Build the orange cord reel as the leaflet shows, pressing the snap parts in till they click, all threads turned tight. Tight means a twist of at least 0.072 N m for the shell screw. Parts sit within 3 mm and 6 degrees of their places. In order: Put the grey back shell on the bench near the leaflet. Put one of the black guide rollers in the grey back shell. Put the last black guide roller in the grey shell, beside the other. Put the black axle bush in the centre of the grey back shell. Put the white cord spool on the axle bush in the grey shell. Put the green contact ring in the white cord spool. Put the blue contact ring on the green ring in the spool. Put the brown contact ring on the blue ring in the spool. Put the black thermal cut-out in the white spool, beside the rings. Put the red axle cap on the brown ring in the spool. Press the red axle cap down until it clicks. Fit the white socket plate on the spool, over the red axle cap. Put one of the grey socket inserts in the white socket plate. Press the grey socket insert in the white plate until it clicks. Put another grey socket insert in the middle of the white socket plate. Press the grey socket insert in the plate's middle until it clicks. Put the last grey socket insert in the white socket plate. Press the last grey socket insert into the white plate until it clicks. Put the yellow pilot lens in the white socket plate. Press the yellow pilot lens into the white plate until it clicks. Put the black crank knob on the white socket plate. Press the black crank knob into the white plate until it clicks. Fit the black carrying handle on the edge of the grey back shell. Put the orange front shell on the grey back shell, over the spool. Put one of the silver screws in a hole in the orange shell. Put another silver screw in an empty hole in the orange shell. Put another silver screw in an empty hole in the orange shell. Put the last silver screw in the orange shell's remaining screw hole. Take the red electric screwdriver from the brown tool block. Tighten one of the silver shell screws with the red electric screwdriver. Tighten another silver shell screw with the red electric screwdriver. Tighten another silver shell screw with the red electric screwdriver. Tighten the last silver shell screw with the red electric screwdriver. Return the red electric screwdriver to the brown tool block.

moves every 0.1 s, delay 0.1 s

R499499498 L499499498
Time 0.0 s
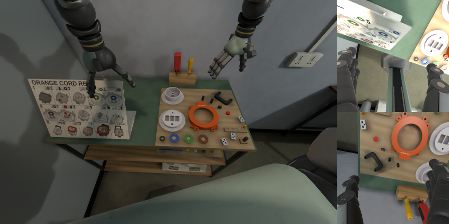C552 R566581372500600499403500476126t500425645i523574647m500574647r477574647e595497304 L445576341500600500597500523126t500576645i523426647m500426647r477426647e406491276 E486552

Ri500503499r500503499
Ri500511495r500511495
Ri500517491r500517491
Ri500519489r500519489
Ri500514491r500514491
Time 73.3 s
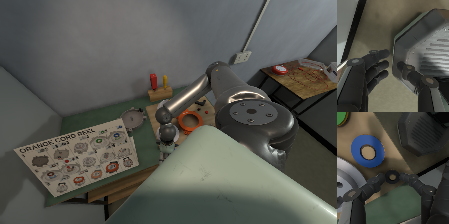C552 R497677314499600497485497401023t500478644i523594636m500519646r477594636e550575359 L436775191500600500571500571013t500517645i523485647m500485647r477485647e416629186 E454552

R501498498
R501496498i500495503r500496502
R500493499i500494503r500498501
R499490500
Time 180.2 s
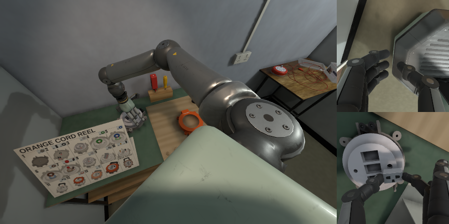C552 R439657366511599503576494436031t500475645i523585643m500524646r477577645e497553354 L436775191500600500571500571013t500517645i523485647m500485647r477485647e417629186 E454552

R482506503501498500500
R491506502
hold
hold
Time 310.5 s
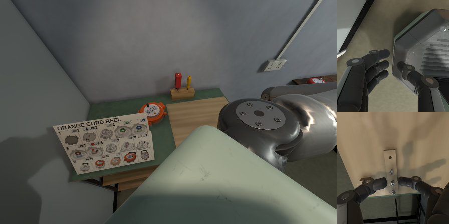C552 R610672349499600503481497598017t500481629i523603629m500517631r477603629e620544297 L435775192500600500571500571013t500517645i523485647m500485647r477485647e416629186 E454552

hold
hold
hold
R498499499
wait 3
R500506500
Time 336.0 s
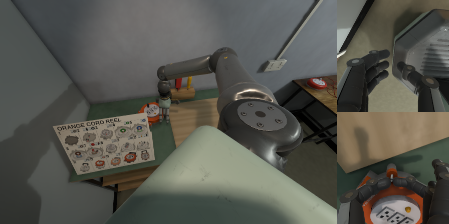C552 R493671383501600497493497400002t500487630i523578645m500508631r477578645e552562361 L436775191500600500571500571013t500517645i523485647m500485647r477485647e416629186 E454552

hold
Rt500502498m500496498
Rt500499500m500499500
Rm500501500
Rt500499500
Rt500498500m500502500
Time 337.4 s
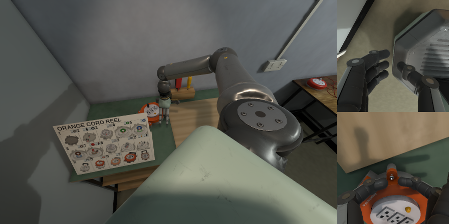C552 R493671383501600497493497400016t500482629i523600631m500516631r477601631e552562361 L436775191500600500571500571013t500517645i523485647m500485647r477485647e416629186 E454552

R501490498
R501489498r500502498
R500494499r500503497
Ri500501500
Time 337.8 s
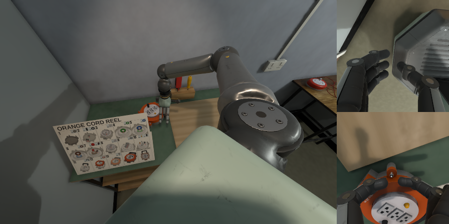C552 R493668383501600497493497400016t500482629i523602629m500516631r477600631e553561361 L436775191500600500571500571013t500517645i523485647m500485647r477485647e416629186 E454552

hold
hold
R507492497500499500500t500499500m500501500
R515486495500498500500
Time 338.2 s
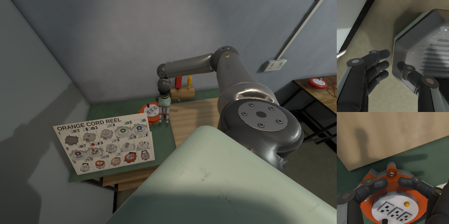C552 R493668383501600497493497400016t500482629i523603629m500516631r477600631e553561361 L436775191500600500571500571013t500517645i523485647m500485647r477485647e417629186 E454552

R527488492500497501500
R536493490500495501500
R545498489500493500500
R548501488500493500500
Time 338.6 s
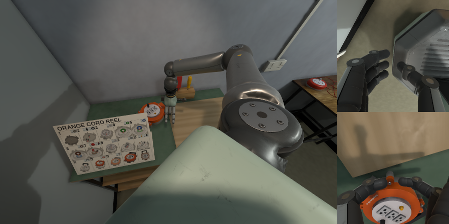C552 R504663380500600497498497400018t500481629i523603629m500517631r477600631e565558358 L436775191500600500571500571013t500517645i523485647m500485647r477485647e417629186 E454552

R550501487500493500500
R550501487499493500500
R551502486499493500500
R551501486500493500500
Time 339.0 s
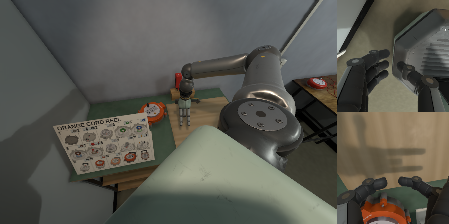C552 R525664375500600496509496401018t500481629i523603629m500517631r477600631e583556349 L436775191500600500571500571013t500517645i523485647m500485647r477485647e416629186 E454552

R551501487500493500500
R550501487500493500500
R550501487500493500500
R551501487500493500500e527493470
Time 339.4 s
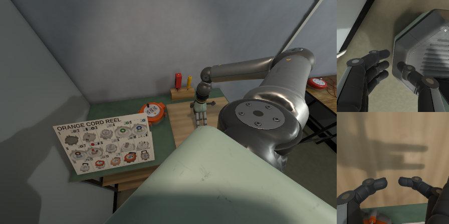C552 R548665370500600496520496402018t500481629i523603629m500517631r477600631e598552337 L435775191500600500571500571013t500517645i523485647m500485647r477485647e416629186 E454552

R551502487500493500500e525494469 Le501500501
R551501486500493500500e521494470
R551501487500493500500
R551502487500493500500
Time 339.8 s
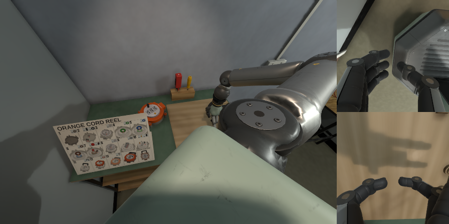C552 R570666364501600496531496405018t500481629i523603629m500517631r477600631e609549323 L435775191500600500571500571013t500517645i523485647m500485647r477485647e416629186 E454552

R551501486500493500500
R550501487501492499500e511491477
R550501487501493499500e509493479
R551501487500493500500e507491482
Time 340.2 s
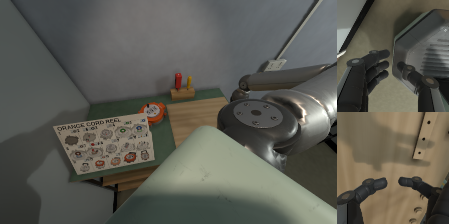C552 R592668359501600496542496409018t500481629i523603629m500517631r477600631e615544313 L435775191500600500571500571013t500517645i523485647m500485647r477485647e416629186 E454552

R549501487500493500500e505494486
R547501488500493500500e504495488
R541502490500494500500e503496491
R533504491500495500500
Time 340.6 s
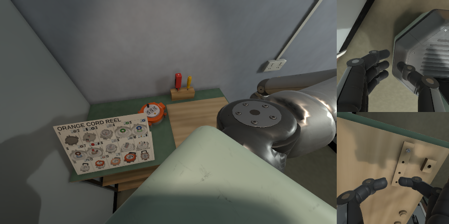C552 R614669354501600496551496414018t500481629i523603629m500517631r477600631e617541306 L435775192500600500571500571013t500517645i523485647m500485647r477485647e416629186 E454552

R523507493500496500500
R514509496
R505506498501499499500
R501501499
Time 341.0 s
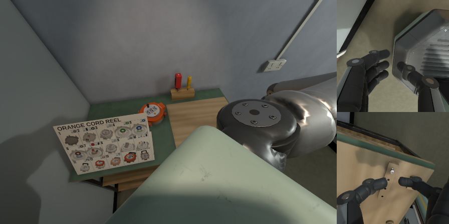C552 R625672351501600495556496417018t500481629i523603629m500517631r477600631e617542306 L435775192500600500571500571013t500517645i523485647m500485647r477485647e416629187 E454552

hold
hold
R499506498
R499512498
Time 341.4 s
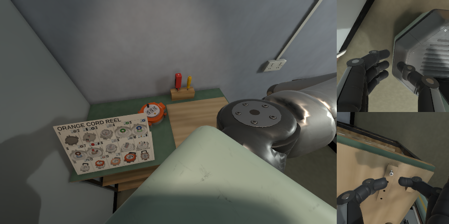C552 R626672351502600496556496418018t500481629i523603629m500517631r477600631e617542306 L435775192500600500571500571013t500517645i523485647m500485647r477485647e416629187 E454552

R499513500500501500500
R499510500
R499506499500500500500
hold
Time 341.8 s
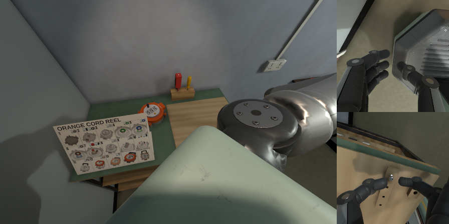C552 R625678351502600496556496417018t500481629i523603629m500517631r477600631e616545309 L435775191500600500571500571013t500517645i523485647m500485647r477485647e416629186 E454552

hold
hold
Rt500502500m500498500r500502498
Rt500506500m500495500
Rm500495500
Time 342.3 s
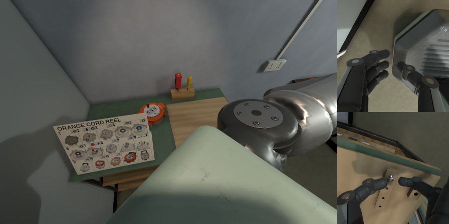C552 R625678351502600496556496417017t500482629i523603629m500516631r477600632e616545309 L435775191500600500571500571013t500517645i523485647m500485647r477485647e416629186 E454552

R499498499m500495500
Rt500504499m500494499
R500499499t500503500m500495500
Rt500504500m500495500
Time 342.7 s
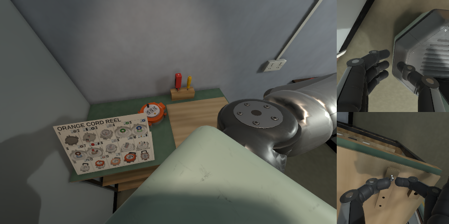C552 R625678351502600496556496417005t500487629i523603629m500510631r477600632e616545309 L435775191500600500571500571013t500517645i523485647m500485647r477485647e416629186 E454552

Rt500504500m500495500
Rt500500499m500497498
Rt500502497i500497503m500494495r500500499
Ri500494505m500493495r500496503
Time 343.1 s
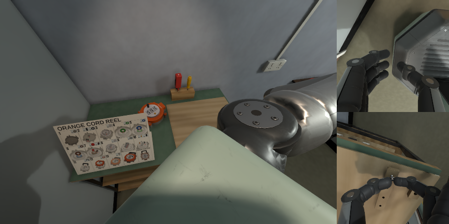C552 R625678351502600496556496417002t500488630i523603629m500509632r477599632e616545309 L435775192500600500571500571013t500517645i523485647m500485647r477485647e416629187 E454552

Rt500505497i500494505m500493496r500494505
Ri500494505r500495504
Ri500494505r500497502
Ri500494505r500497502
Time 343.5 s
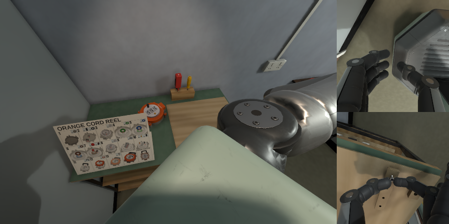C552 R625678351502600496556496417002t500488629i523596634m500508631r477592638e616545309 L435775191500600500571500571013t500517645i523485647m500485647r477485647e416629186 E454552

Ri500494505
R499499499r500497502
hold
R499498500
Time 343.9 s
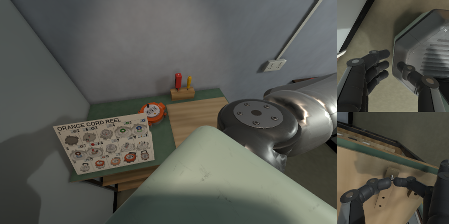C552 R625678351502600496556496417002t500488629i523589640m500508631r477589640e616545309 L435775191500600500571500571013t500517645i523485647m500485647r477485647e416629186 E454552

hold
R500496499
R500494499
R500491499
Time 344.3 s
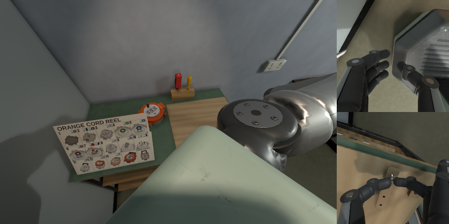C552 R625677351502600496556496417002t500488629i523588641m500508631r477588641e616545309 L435775191500600500571500571013t500517645i523485647m500485647r477485647e416629186 E454552

R499489500
R497486500e503495491
R492483501500499500500
R482484506500497500500
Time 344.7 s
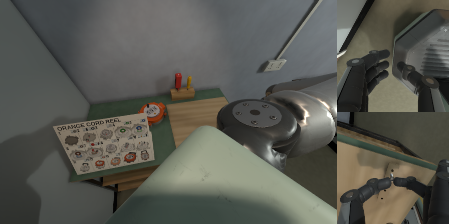C552 R624672351502600496556496417002t500488629i523588641m500508631r477588641e617542306 L435775191500600500571500571013t500517645i523485647m500485647r477485647e416629186 E454552

R470487510500494500500
R460491514500492500500
R453495516500491500500e494505516
R450496518500491500500e493507518
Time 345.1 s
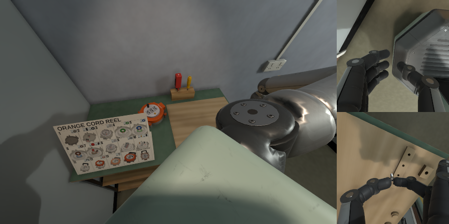C552 R610667356502600496564496423002t500488629i523588641m500508631r477588641e616539308 L435775192500600500571500571013t500517645i523485647m500485647r477485647e416629187 E454552

R451496518500491500500e492508520
R451496517500491500500
R450496518500491501500
R451497516499491500500
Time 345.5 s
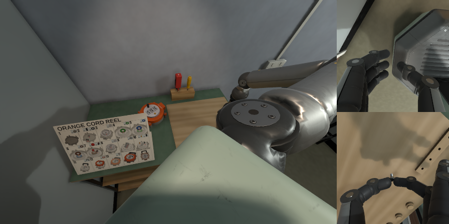C552 R589666365503600497574496433002t500488629i523588641m500508631r477588641e612543316 L435775191500600500571500571013t500517645i523485647m500485647r477485647e416629186 E454552

R450497517500491500500
R451497517500491500500
R450496517500491500500
R450496517500491500500
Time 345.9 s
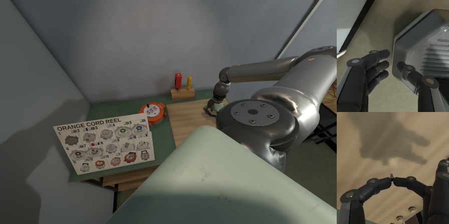C552 R567665372503600497583495444002t500488629i523588641m500508631r477588641e605547329 L435775191500600500571500571013t500517645i523485647m500485647r477485647e416629186 E454552

R451496517500490500500
R452496517500490500500
R451496517501491500500
R450496517501491500500
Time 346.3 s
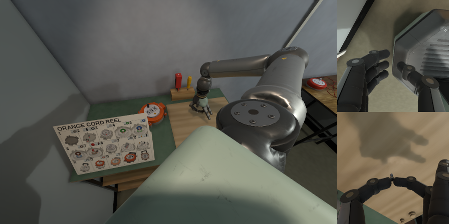C552 R545664380504600497590496457002t500488629i523588641m500508631r477588641e594553341 L435775191500600500571500571013t500517645i523485647m500485647r477485647e417629186 E454552

R450496516500491500500
R451496516500491500500e459508525
R452496517501491500500
R452495517501491500500t500504498i500501499m500492495
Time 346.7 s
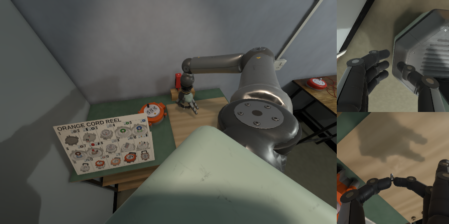C552 R524663388504600498595496470002t500488629i523588641m500508631r477588641e578558352 L435775191500600500571500571013t500517645i523485647m500485647r477485647e417629186 E454552

R452496516500491500500
R450496517500490500500
R451496517500490500500
R451496516501491500500
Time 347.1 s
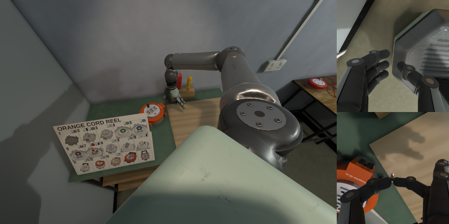C552 R502661396504600498599495484002t500488630i523585643m500508631r477588641e558561360 L436775191500600500571500571013t500517645i523485647m500485647r477485647e417629186 E454552

R452496515501491500500e444496507
R454496516501491500500e442493503
R455496516501491500500
R462503512501493500500
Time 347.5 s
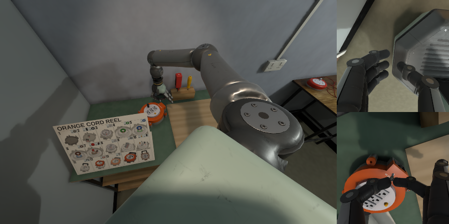C552 R481660404505600499600495498002t500488630i523584643m500508630r477588641e534560362 L436775191500600500571500571013t500517645i523485647m500485647r477485647e417629186 E454552

R473510509501494500500
R487514504500495500500
R497515501500497501500
R501509500501498501500
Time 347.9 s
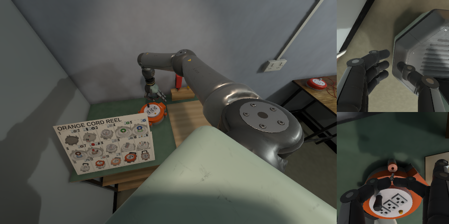C552 R471665408505600499600495507002t500488630i523584643m500508630r477588641e515563359 L436775191500600500571500571013t500517645i523485647m500485647r477485647e417629186 E454552

hold
hold
hold
hold
